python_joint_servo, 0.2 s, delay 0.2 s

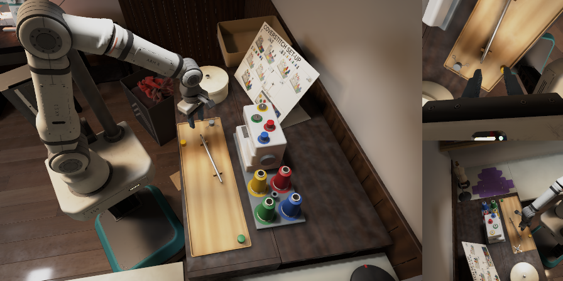R joints -78 14 118 0 47 63, 147 424 1042, 0 1 -100, 27 -96 0, 38. Torso joints 537. Base. Camera 721 135 1762, -52 31 -80, 57 82 -5
arm.servo_j([-1.369, 0.244, 2.068, -0.002, 0.825, 1.099])
arm.gripper.move(0.038)
torso.move(0.537)
base.move(0.000, 0.000, 0.000)

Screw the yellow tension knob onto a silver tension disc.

arm.servo_j([-1.468, 0.254, 2.278, 0.003, 0.604, 0.530])
